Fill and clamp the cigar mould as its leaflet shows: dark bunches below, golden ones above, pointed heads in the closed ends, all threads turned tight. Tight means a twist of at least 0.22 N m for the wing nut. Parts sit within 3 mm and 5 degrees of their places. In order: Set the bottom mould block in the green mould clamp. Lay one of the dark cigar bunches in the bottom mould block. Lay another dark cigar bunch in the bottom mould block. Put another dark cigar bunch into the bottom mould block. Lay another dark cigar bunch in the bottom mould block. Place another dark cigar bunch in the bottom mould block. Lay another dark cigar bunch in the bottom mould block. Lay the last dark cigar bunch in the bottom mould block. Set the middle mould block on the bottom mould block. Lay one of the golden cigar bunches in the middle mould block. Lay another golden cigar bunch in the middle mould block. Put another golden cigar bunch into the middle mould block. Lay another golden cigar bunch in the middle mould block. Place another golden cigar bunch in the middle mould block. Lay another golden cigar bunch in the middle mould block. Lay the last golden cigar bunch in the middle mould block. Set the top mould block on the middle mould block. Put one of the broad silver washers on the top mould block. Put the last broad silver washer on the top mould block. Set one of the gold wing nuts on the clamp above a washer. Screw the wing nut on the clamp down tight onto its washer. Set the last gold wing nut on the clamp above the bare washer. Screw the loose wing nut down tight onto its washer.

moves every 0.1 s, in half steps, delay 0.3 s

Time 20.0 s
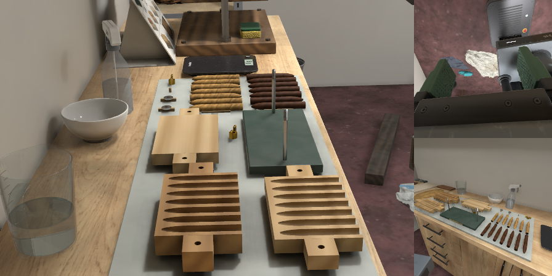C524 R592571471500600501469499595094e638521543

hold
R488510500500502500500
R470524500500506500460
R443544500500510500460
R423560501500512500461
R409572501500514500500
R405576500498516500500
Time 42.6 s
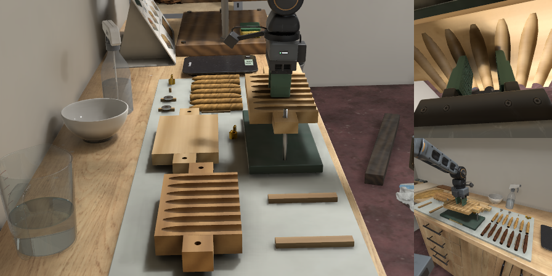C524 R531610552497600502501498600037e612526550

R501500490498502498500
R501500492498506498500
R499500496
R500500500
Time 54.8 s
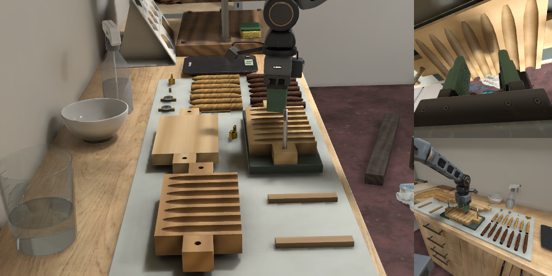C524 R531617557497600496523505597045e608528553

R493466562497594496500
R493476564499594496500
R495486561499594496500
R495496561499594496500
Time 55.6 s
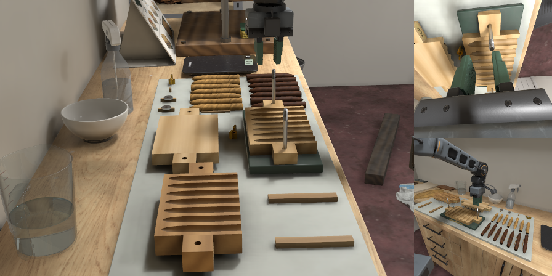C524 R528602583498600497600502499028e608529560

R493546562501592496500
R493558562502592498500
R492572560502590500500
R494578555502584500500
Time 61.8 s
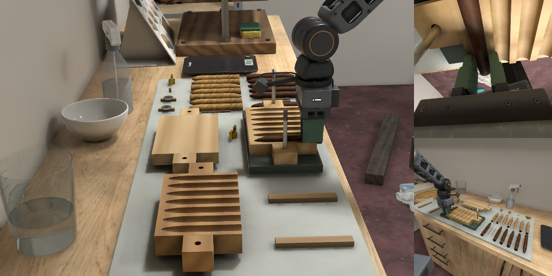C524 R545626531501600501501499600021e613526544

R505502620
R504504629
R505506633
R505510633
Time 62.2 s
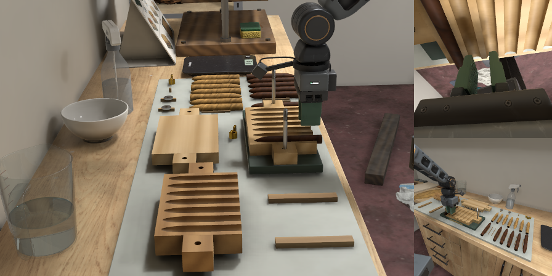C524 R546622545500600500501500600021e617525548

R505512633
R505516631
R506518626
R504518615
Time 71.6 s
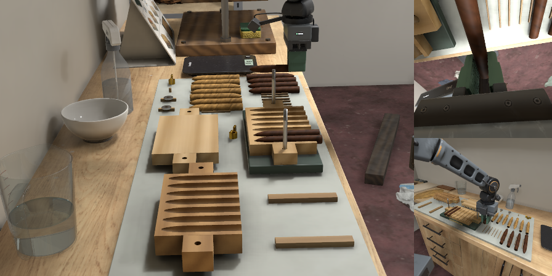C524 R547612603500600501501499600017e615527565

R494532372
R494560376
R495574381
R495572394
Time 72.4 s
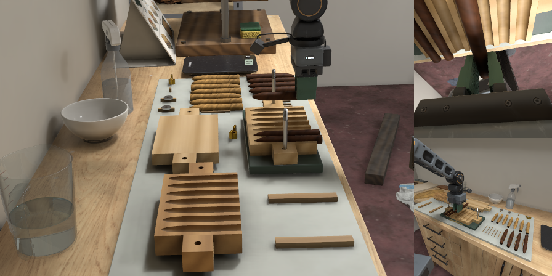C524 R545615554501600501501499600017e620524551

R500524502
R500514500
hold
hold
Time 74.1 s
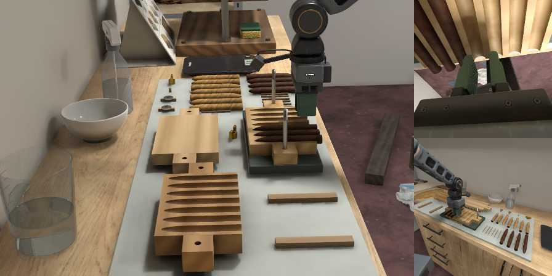C524 R546622557501600500501500600021e617525551

R505508635
R505510637
R505514635
R505516633
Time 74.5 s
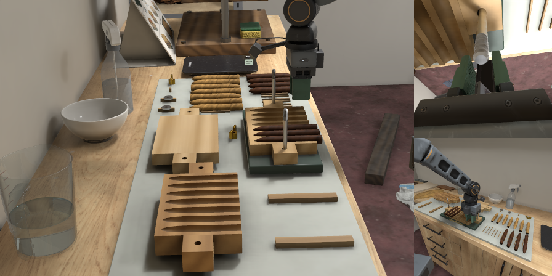C524 R547622584500600499501501600028e615526559

R504516629
R503516623
R503514603
R501512577
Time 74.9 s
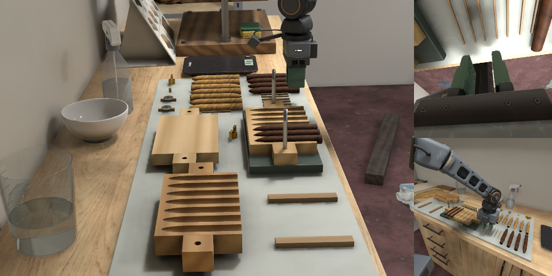C524 R548625612501600499501501600028e610530570

R502514542
R500516516
hold
hold
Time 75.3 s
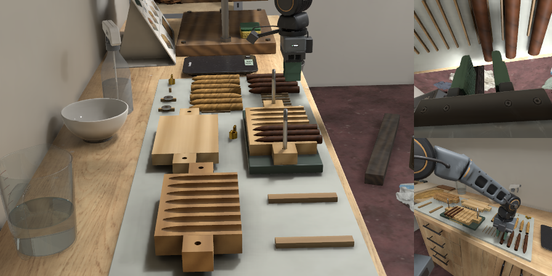C524 R548628631501600499501501600028e606537581

hold
R500518498
R498534498
R498538500
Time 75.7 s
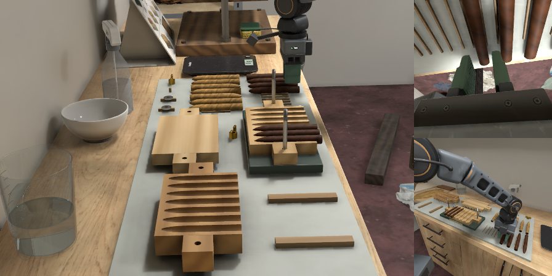C524 R548630631500600500501500600028e605538583

R500528500500500500487
R500516500
hold
hold
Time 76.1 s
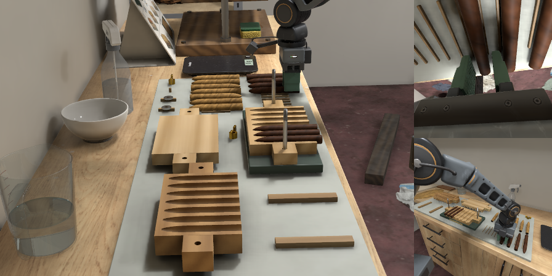C524 R548636631501600500501500600028e603540584

hold
R500498502
R500494502
R500476502
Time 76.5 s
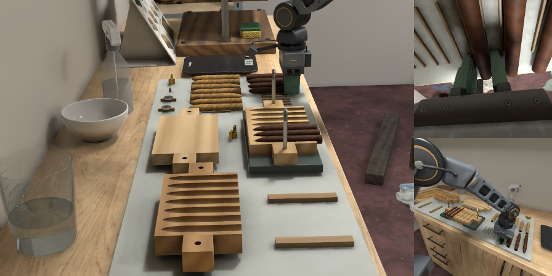C524 R548637631501600500501500600024e602541585

R501454496
R500436470
R498426442
R497416422
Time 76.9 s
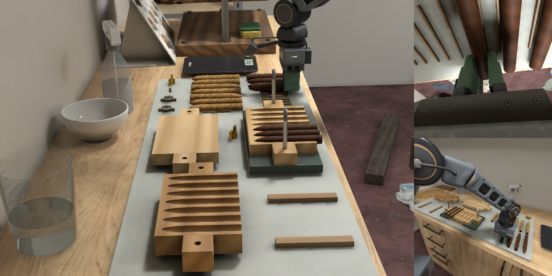C524 R548634631500600500501500600017e603540584

R498410413
R497408409
R497412406
R495422398
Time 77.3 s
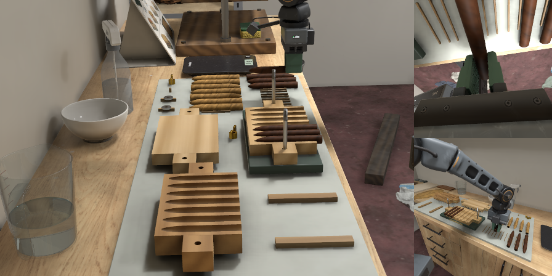C524 R548618619500600500501500600017e609532575

R496440389
R496478385
R495516381
R493548384
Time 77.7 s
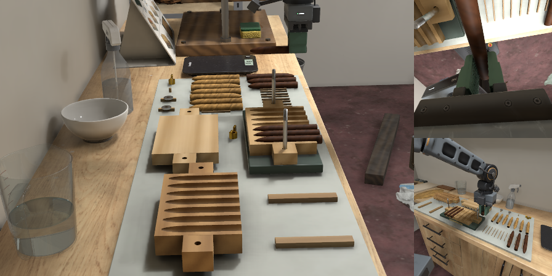C524 R547601599500600501501499600017e618525563

R494564388
R497572393
R496574400
R498566413
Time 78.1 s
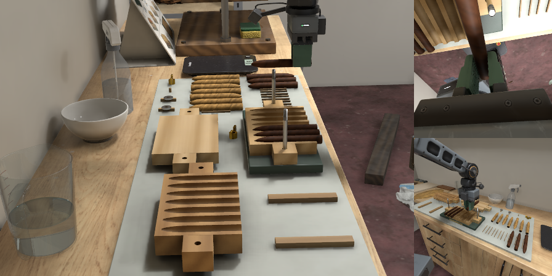C524 R546605575501600501501499600017e623523556

R498558430
R498548458
R498542484
R498530498
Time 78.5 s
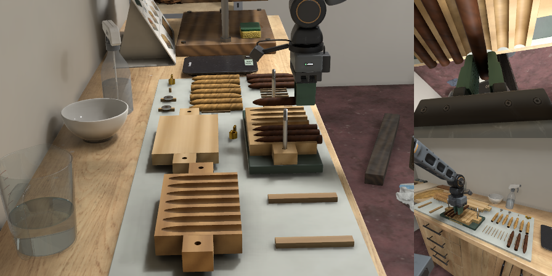C524 R546619556501600501501499600017e619524552

R500520500
hold
hold
R500502500500500500504
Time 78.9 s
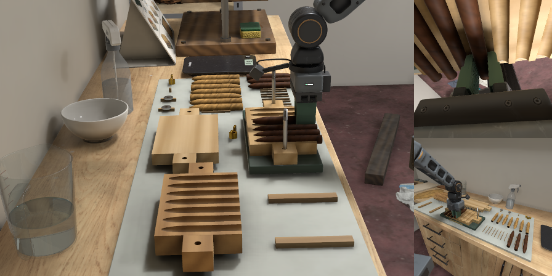C524 R545626552501600500501500600017e614526551

hold
R500498500
R500482500
R499460506500506500500
R493446537500532500500
R488444572500560500507
R482440602500582500500
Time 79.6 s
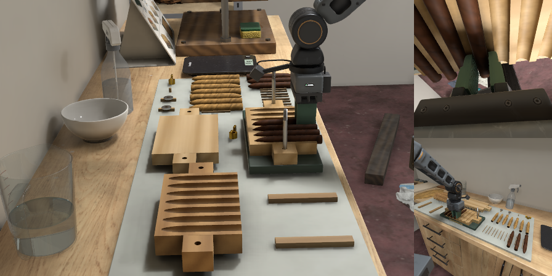C524 R545626552501600500501500600021e614525551

R482434612500592500500
R480434614500596500500
R480438614500594500500
R478444614500596500500
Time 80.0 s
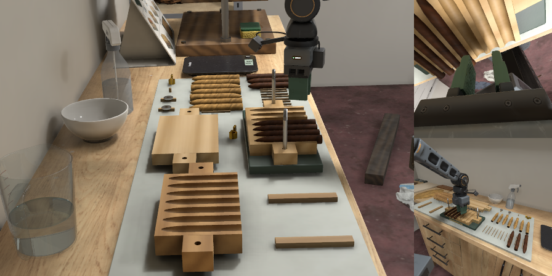C524 R543614565500600500537500593028e618524554

R480452616502596498500
R480468614502594498500
R480484614502594500500
R478510614500596502500
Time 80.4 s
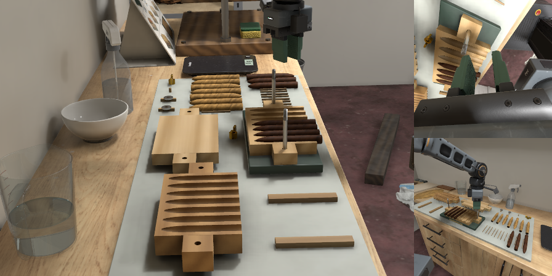C524 R539601589500600499588500548028e615526560

R478532614500596500500
R478554614502596500500
R480566614502594500500
R480576612502592500500
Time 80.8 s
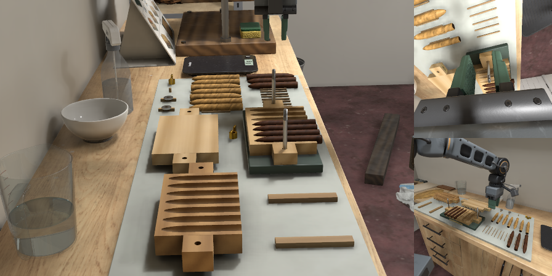C524 R535597612501600500598499481028e607532570

R479580610502590500500
R479582604502588502500
R482576598502582502500
R483564581500568502500
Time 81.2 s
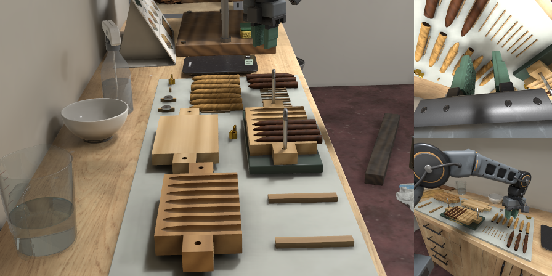C524 R531609636501600499565499424028e597545585

R487550563500552502500
R491536536502530500500
R495524511502510500500
R498514498
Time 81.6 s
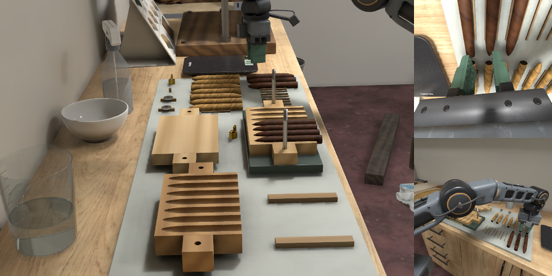C524 R527624656501600499512499401028e589568599

hold
hold
hold
R500516500
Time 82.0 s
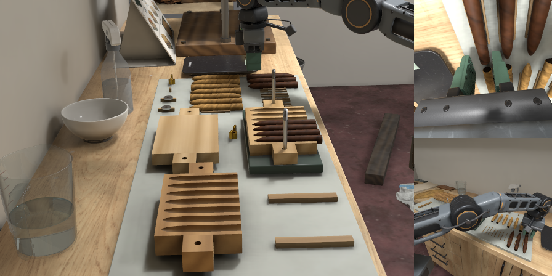C524 R526630660501600500498500400028e588578602

R500532500
R502538498
R502528498500500500486
R500514498
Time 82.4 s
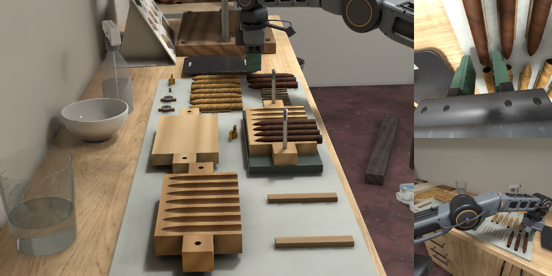C524 R526631660501600500499500400028e588578602

R500506500
hold
hold
hold
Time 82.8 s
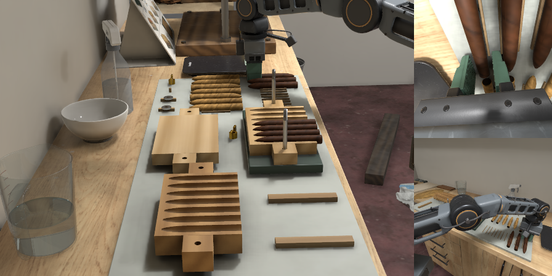C524 R526637660501600500499500400028e588578602

hold
hold
hold
hold
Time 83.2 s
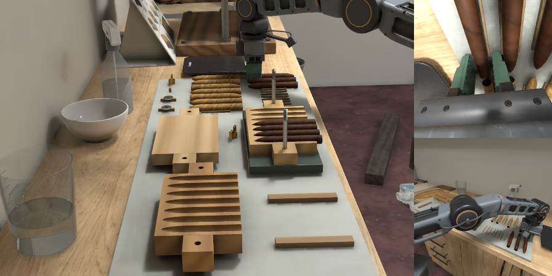C524 R526637660501600500499500400028e588578602

R500496500
R500476500
R501454496500496500500
R504444471500474500500
R510446442500448500500
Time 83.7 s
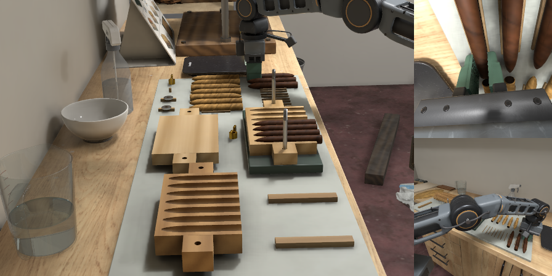C524 R526637660501600500499500400017e588578602

R514438417500428500500
R519432406500418500500
R518428402500414500500
R518430402500414498500
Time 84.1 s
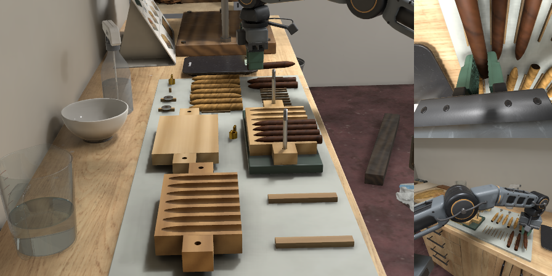C524 R527627654501600500517500401017e590566598

R518428402500412498500
R518432402498412498500
R518438402498412498500
R518446400498412498500
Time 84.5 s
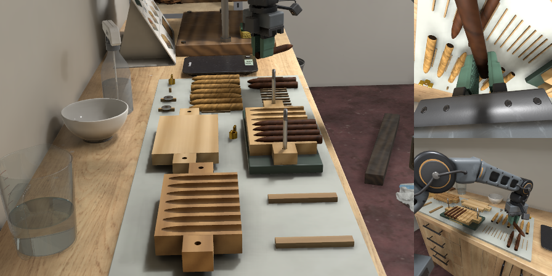C524 R531613635500600501570500428017e597544584

R518458400500412500500
R518466402500412500500
R518476402500412498500
R518486402498412498500
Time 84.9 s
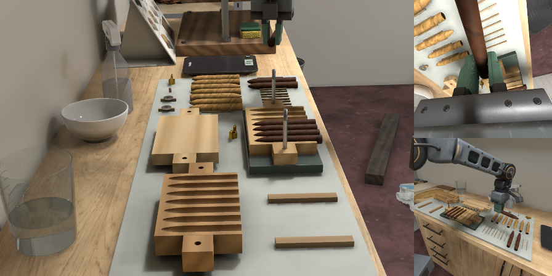C524 R535600614501600500599499484017e606532571

R516502403498412498500
R518516400500412498500
R516538401500412500500
R517556405498414500500
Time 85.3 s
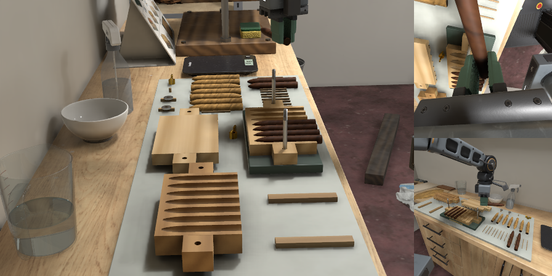C524 R539595594500600501589499545017e615526561

R516576413498422498500
R513590423500432498500
R512588440500446500500
R510578454498458500500
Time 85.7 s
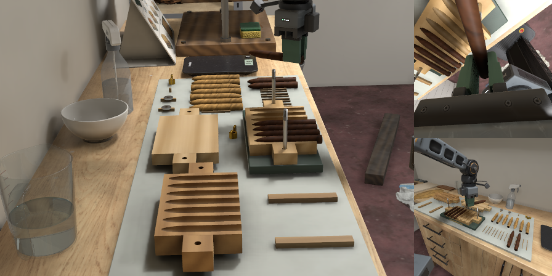C524 R543602574500600501545499589017e621523555

R504560473498476500500
R501546490500490500500
R500532498
R500520500
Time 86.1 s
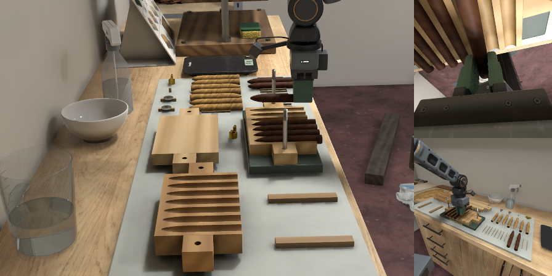C524 R545619560501600501506499600017e617524553

R500510500
hold
hold
R500500500
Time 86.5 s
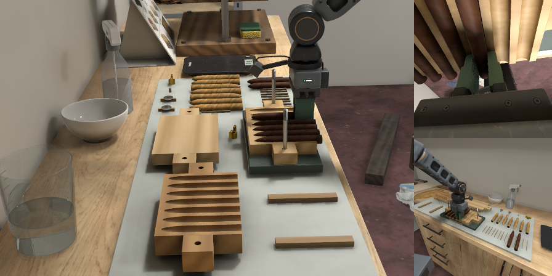C524 R545627559501600501501499600017e614526553

hold
hold
hold
R500500500500500500504
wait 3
R500496498
R500478500
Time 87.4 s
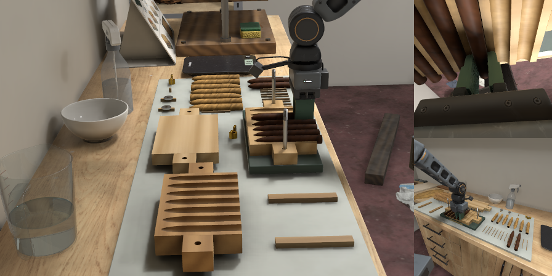C524 R545627559501600501501499600019e614526553

R501466510
R503474546
R502490585500500500507
R502500613
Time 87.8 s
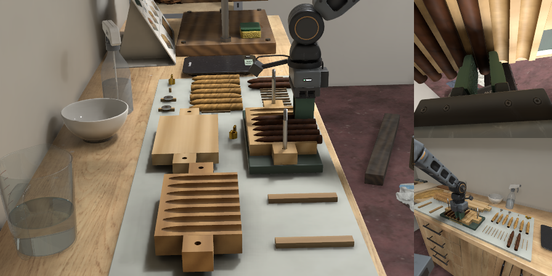C524 R545625559501600501501499600021e615525552

R505502622
R506504626500500500500
R506506628
R505508631
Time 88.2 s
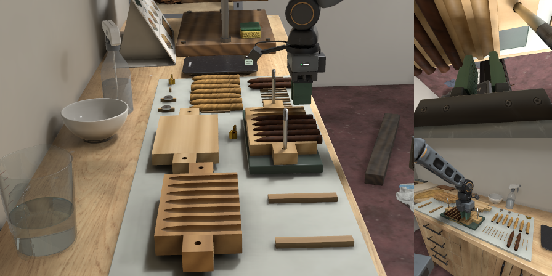C524 R546622574501600500501500600021e615525557

R504510629
R504514627
R506516626
R505516622
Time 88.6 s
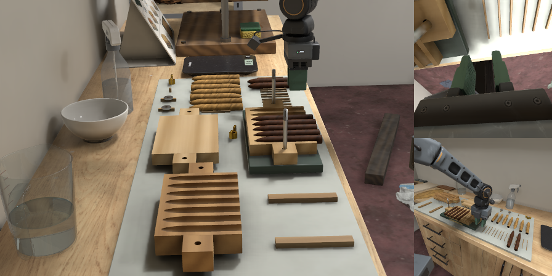C524 R547623600501600499501501600028e611529566

R504514613
R501512593
R502512568
R501514538
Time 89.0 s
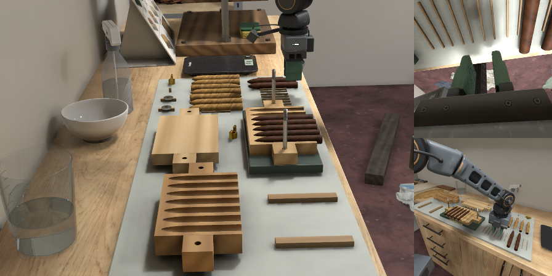C524 R548626626501600499501501600028e606535579

R500516512
R500510500
R500504498
hold
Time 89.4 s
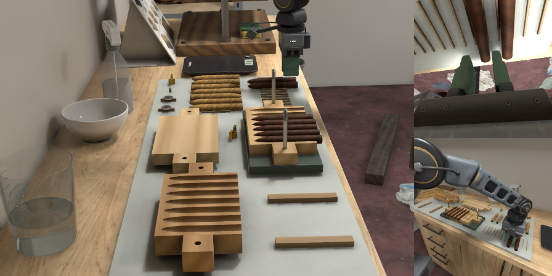C524 R549629641501600499501501600028e604542587

hold
R498518500
R498532500
R500536500
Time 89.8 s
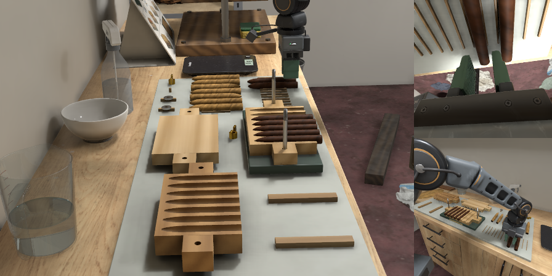C524 R548630641501600500501500600028e603542588

R500528500500500500487
R500516500
R500506500
hold
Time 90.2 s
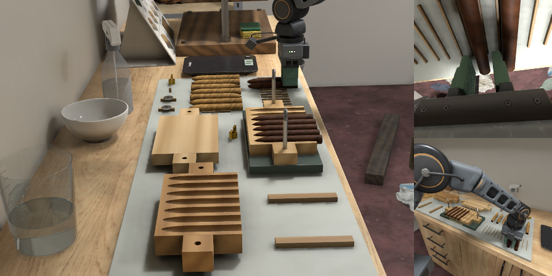C524 R548636641501600500501500600028e602544589

hold
hold
R500496500
R500476500500500500497
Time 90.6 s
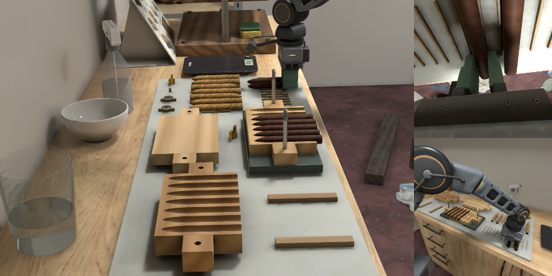C524 R548637641501600500501500600017e602545589

R499454496
R499438468
R497432438
R496424416
R497418408
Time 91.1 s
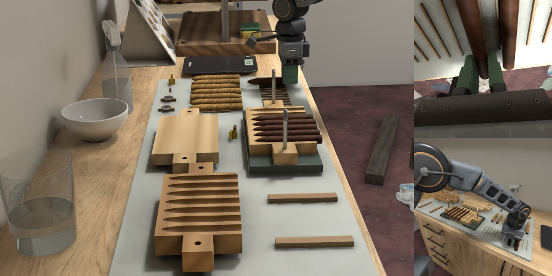C524 R548632641501600500501500600017e603543588

R496418404
R496420402
R497426397
R497434391
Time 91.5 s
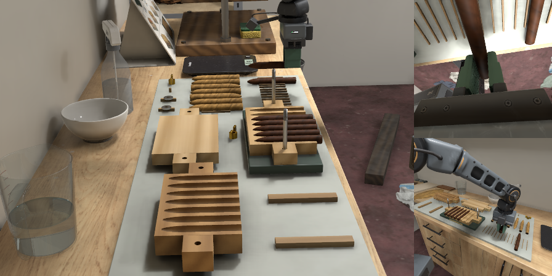C524 R548617625500600500501500600017e609533577

R495452383
R495474378
R495510381
R496544387
